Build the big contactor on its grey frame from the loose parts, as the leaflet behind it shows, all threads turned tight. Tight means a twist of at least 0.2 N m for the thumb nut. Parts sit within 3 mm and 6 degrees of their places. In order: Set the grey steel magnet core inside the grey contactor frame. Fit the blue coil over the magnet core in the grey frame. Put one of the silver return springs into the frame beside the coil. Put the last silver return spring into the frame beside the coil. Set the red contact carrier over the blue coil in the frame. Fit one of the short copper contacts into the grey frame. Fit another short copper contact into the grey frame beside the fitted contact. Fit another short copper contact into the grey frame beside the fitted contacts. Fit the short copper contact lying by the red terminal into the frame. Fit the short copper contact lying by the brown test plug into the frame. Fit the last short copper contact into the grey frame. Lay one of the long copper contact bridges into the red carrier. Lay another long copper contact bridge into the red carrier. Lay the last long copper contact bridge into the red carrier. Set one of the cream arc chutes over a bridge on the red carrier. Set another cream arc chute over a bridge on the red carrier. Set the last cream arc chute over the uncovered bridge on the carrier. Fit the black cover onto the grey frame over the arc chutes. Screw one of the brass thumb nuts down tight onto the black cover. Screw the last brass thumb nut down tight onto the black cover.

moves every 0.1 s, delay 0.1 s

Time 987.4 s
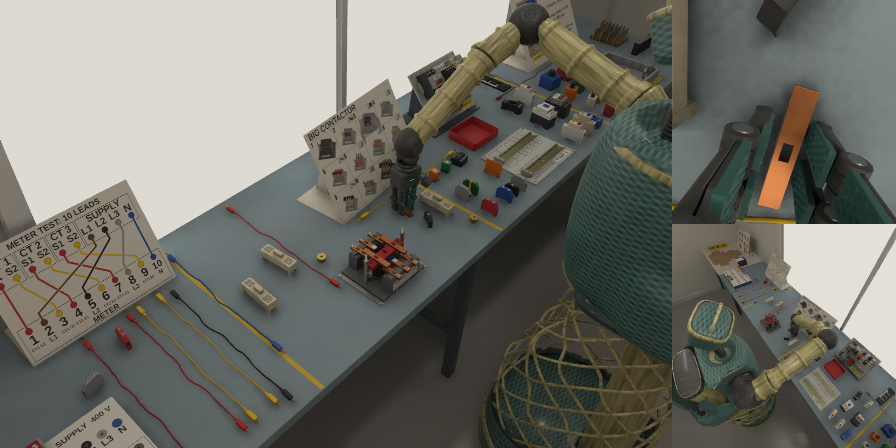C543 R547824623500600500421500439025e633702679

R500499500500500500485
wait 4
R500499500500500500494
hold
hold
R500492500
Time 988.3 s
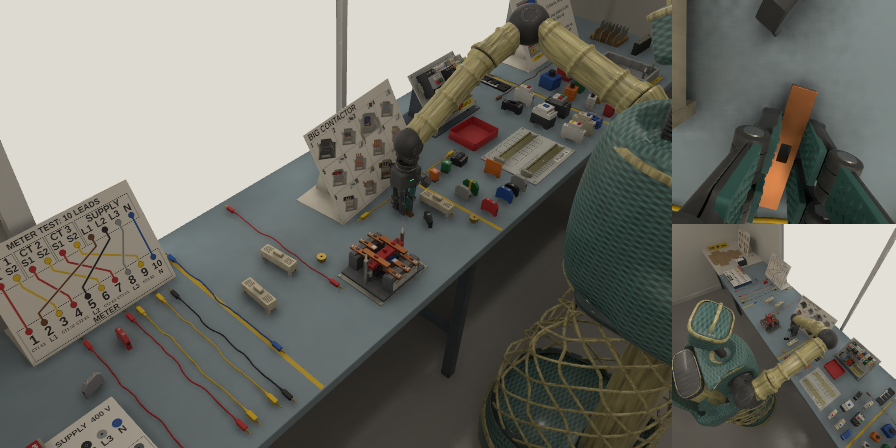C543 R547824623500600500421500439016e633702679

R500483500
R500471499e509485502
R501461498e512482502
R499451496e513475499
R497447490500499500500e510473495
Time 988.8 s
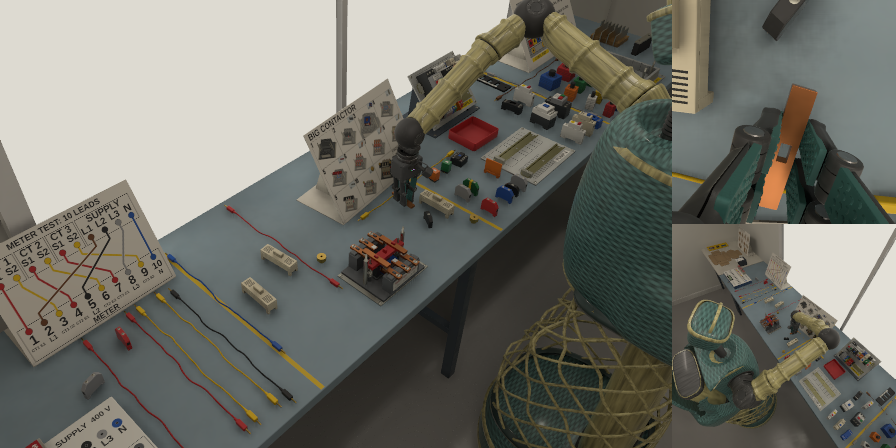C543 R547810623500600500421500439016e638693679

R493451478500498500500e501476488
R490460465500497500500e492481481
R487472454500495499500e482488474
R485481446500494500500e475493470
R484490442500494500500e471498467
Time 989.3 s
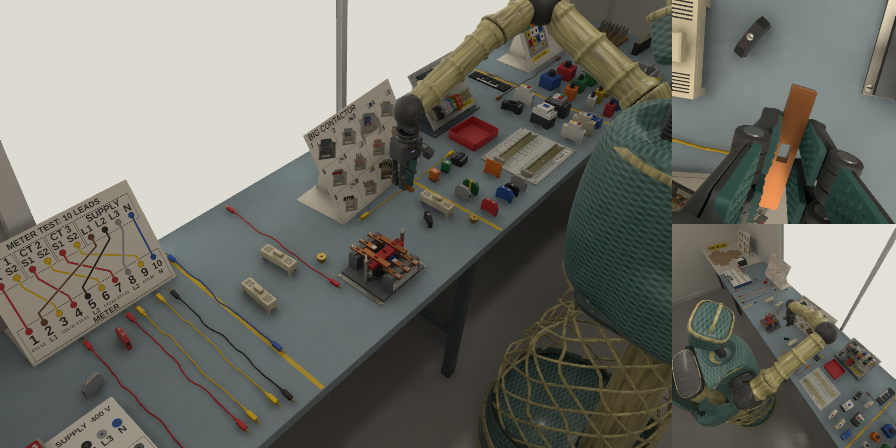C543 R543789605500600500425500434016e632683668

R483496442500494500500e470501465
R484500441500495500500e470504463
R484500442499496501500e471504462
R485502446e474505463
R486504451e476507465
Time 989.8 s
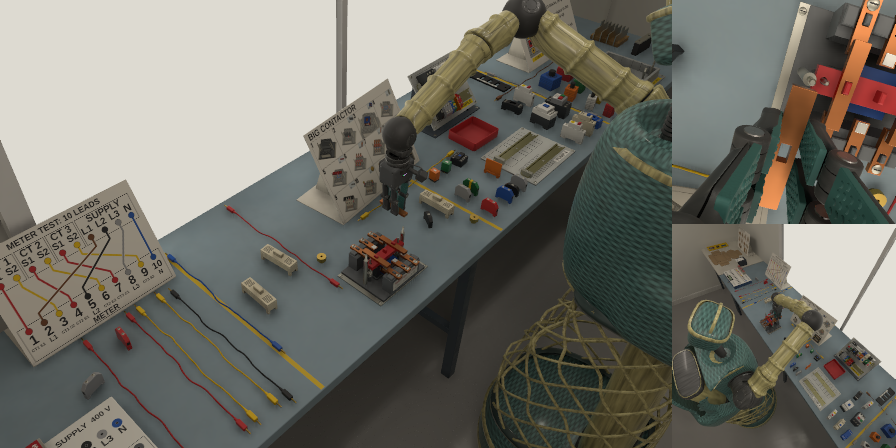C543 R534787573500600500431500427016e616685647

R489511459500499500500e479510470
R491517469e482512476
R495521481e487513485
R498521492e492511493
R500517498e496508498
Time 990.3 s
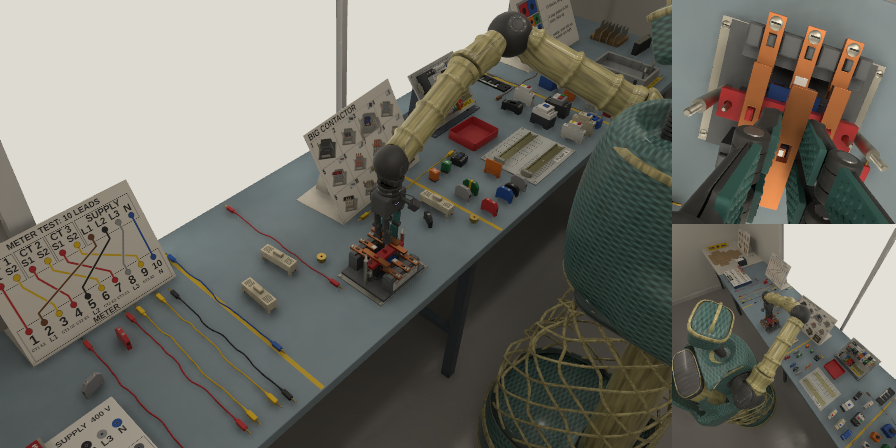C543 R530795556501600500432501427016e607691636

R500511500e498505500
R500505500e500502501
R501501501
hold
hold
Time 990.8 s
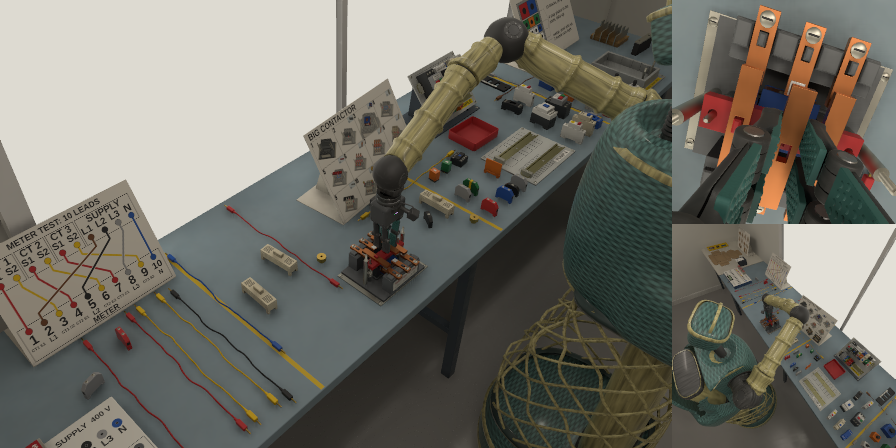C543 R530800556500600500432500427016e607693636

R500505500
R500510500
R500511500500501501500
R500508500
R500508500500500500500
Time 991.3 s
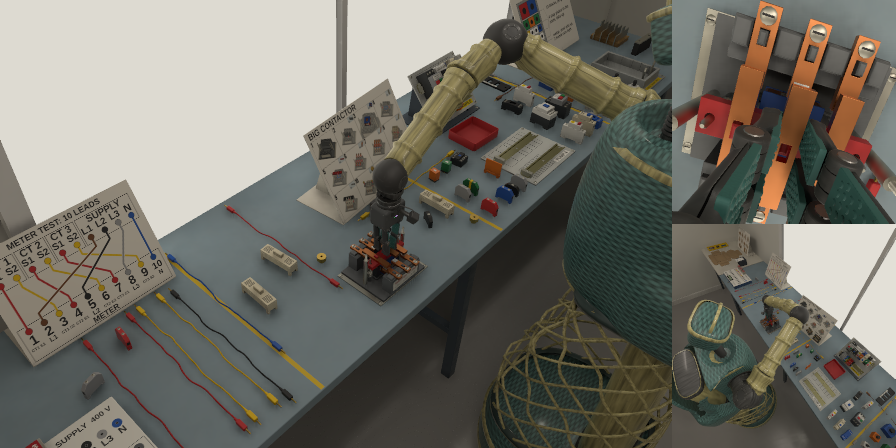C543 R530804556500600500431500427016e606694635

R500508500e498508502
R500506500
hold
hold
R500501500500500500510
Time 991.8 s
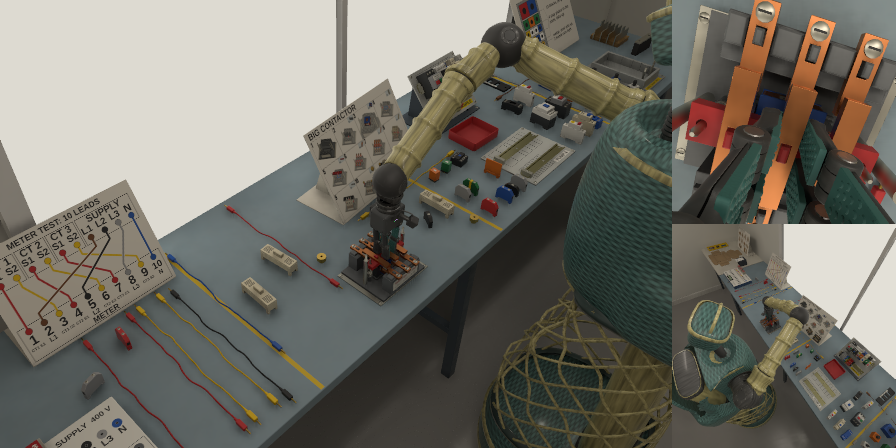C543 R530806556500600500431500427016e605696635

R500501501500500500507
hold
hold
hold
hold
R500493500
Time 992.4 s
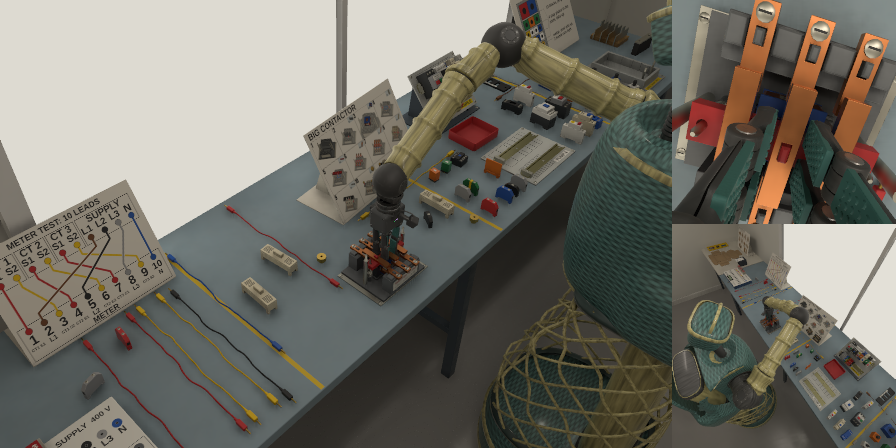C543 R530806556500600500431500427023e605696635

R500483500
R500472500e507485503
R502466501e509484505
R504468505e511483508
R509474511500500500540e513484512
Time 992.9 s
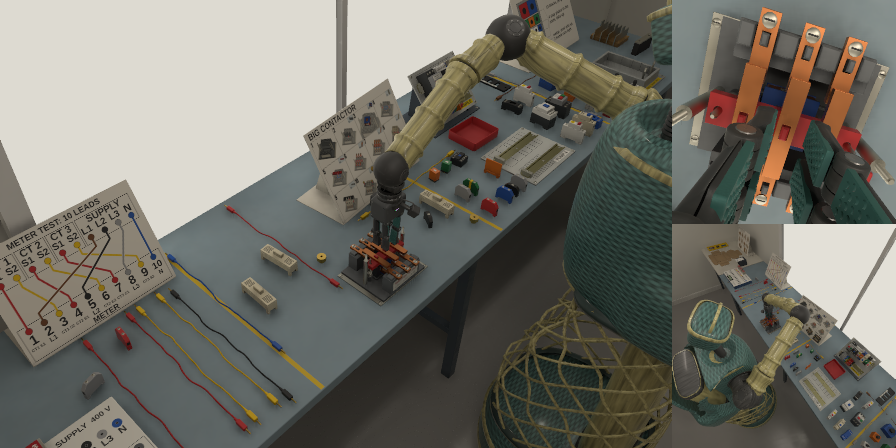C543 R530794557500600500431500427023e609689637

R518481524500500500540e520484524
R528487536500500500540e527484535
R536493546500500500540e533485542
R539497550500500499540e537487545
R541499551500500499540e539489544
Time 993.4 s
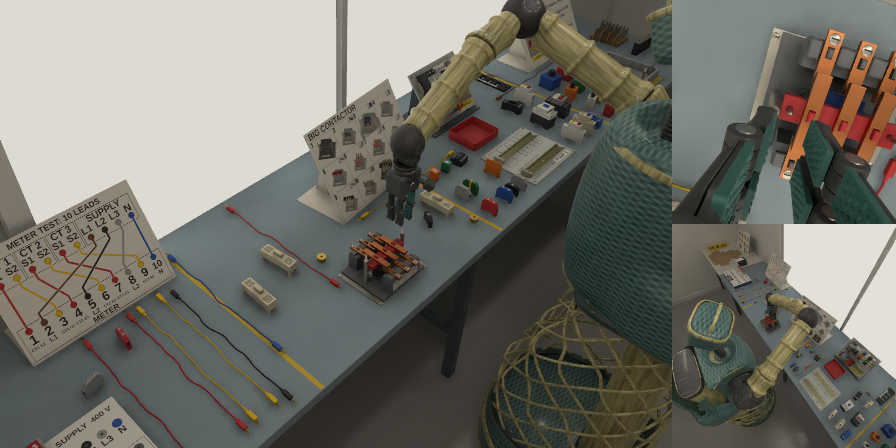C543 R544786574499600500431499427031e625680656

R541500552500500499540e542491543
R541502552500500499526e544494542
R541504552e545496540
R539507549e543499537
R535512545e539503533
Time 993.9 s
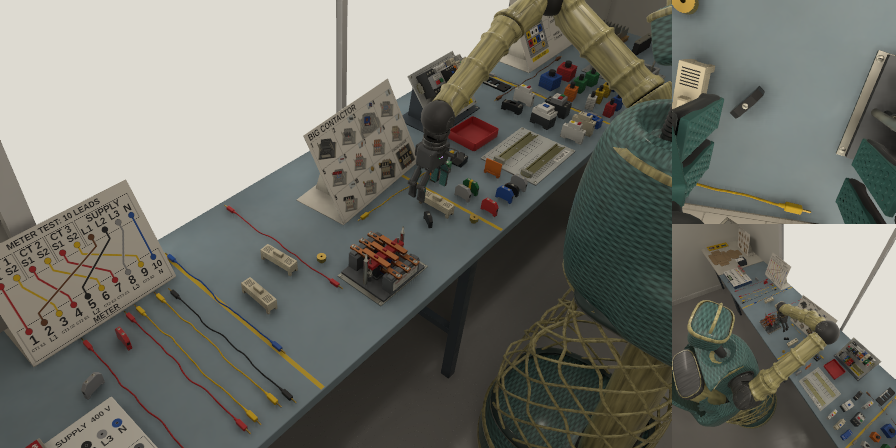C543 R565787603499600500431499427090e649677679

R529518538e530506526
R523523530e521509519
R516525520e510510512
R509524511e502510507
R504518505e497508503
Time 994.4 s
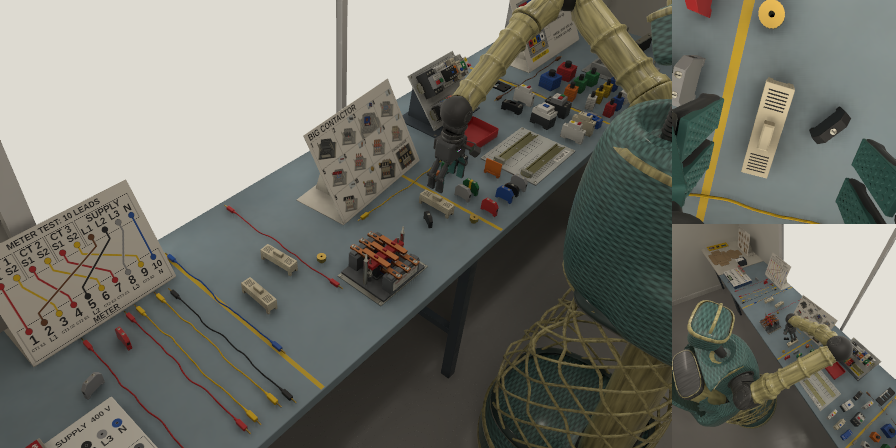C543 R578797619500600500431499427090e659682689

R502513502
R500506500
hold
hold
hold
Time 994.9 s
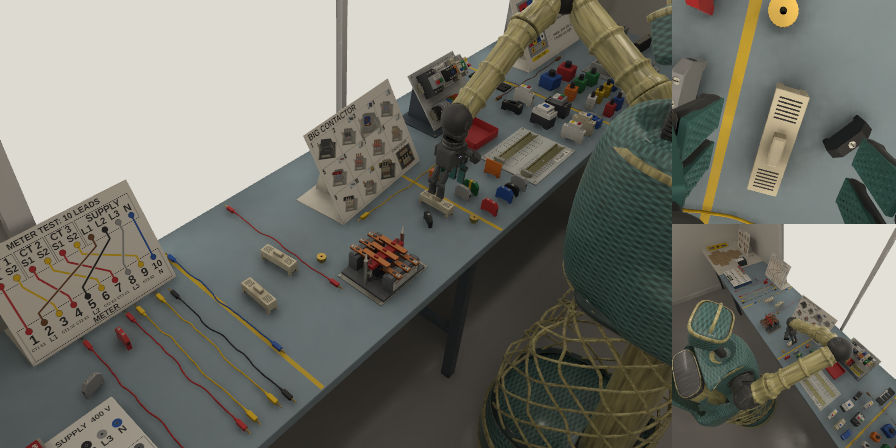C543 R579802620500600500431500427090e658683689

R497504503500500500460
R493509507500500500460
R490515510500500500460
R490519511500500500460e493515504
R493520507500500500475e493515504
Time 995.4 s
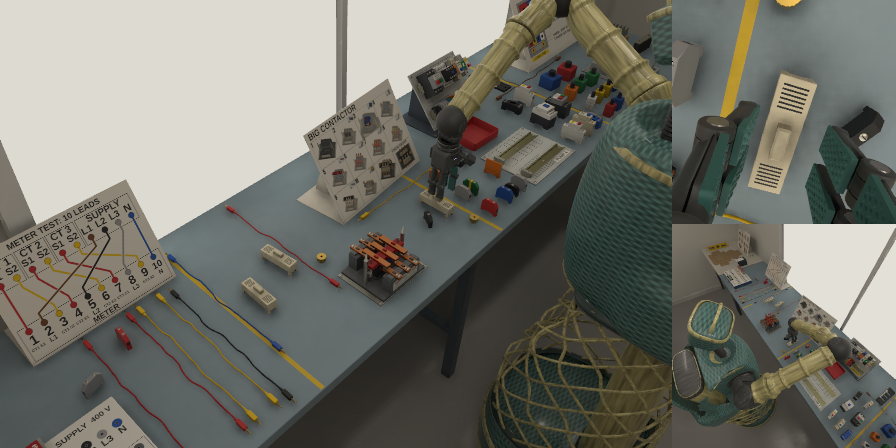C543 R575808624500600500431500427032e655687690

R497518503e493511501
R500514500e495507500
R500510499e496505500
R500505500
hold
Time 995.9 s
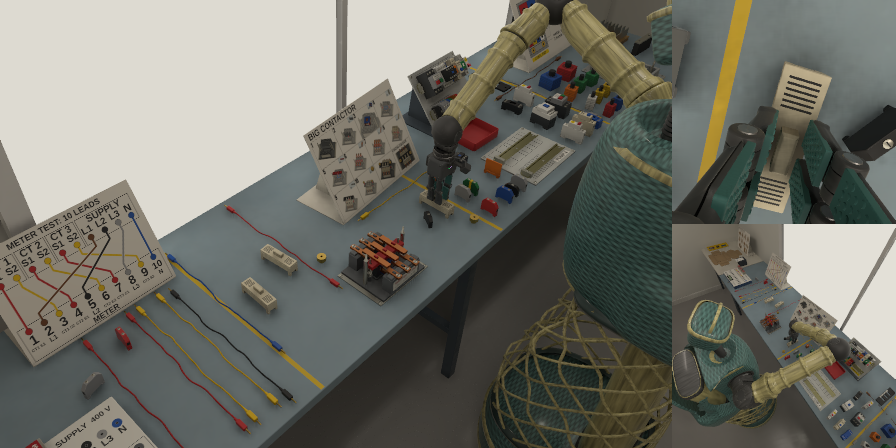C543 R574815625500600500431500427022e652692690

hold
R500500499500500500487
hold
R500500500
hold
hold
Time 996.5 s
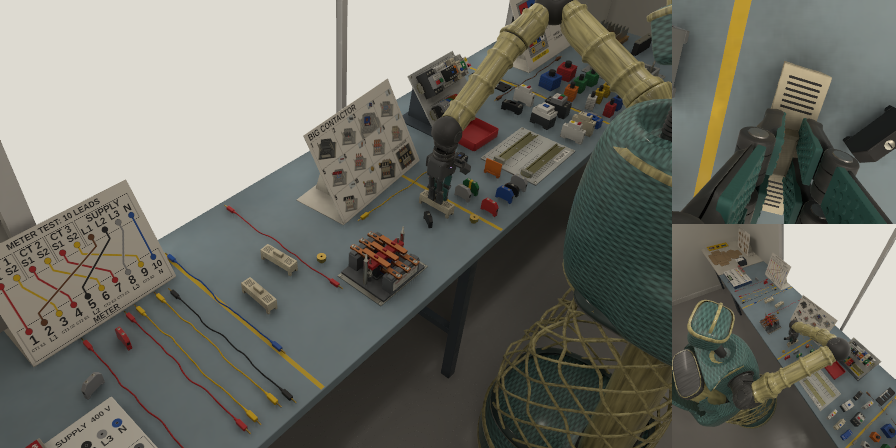C543 R574815625500600500431500427012e652692690

R500499500500500500496
hold
hold
hold
R500492499
R500482499
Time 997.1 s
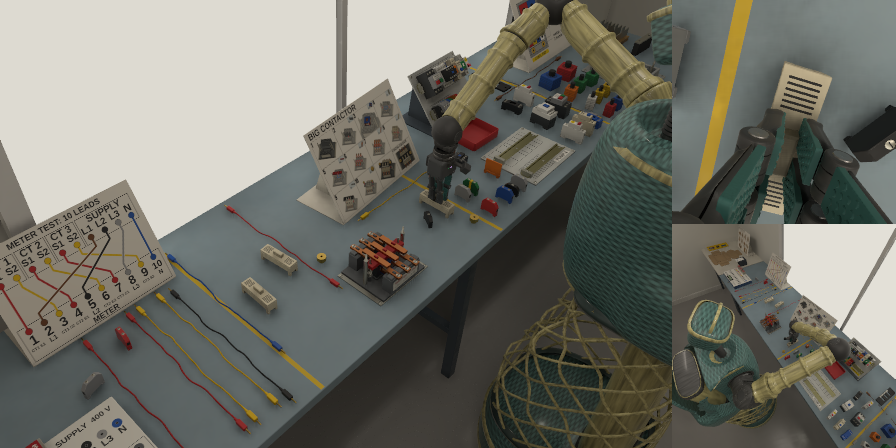C543 R574814625500600500431500427012e653691690

R500468500e512485500
R499458499e516481500
R496449495e515476496
R493446488e510475491
R485450477e496478484
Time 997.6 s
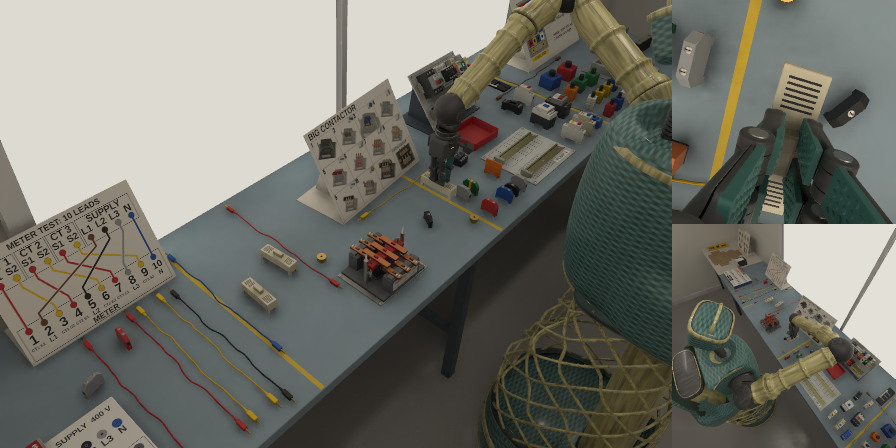C543 R573791622500600500431500427012e660679688

R476460466e481483477
R469474457e468489470
R465485451e460494466
R464493448500500501500e457499464
R464498447e457503462
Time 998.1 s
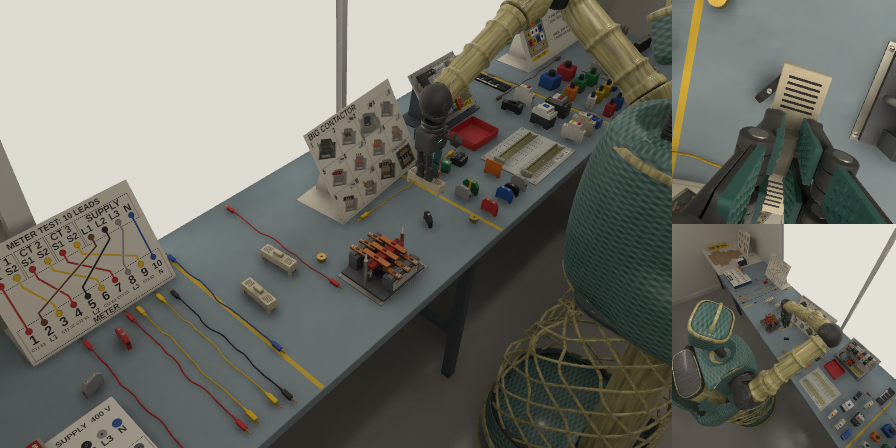C543 R557777599501600500431501427012e642674671

R464500447e458506460
R463500447e459507458
R463500447e461508457
R464500447e463510456
R466501450e467512457
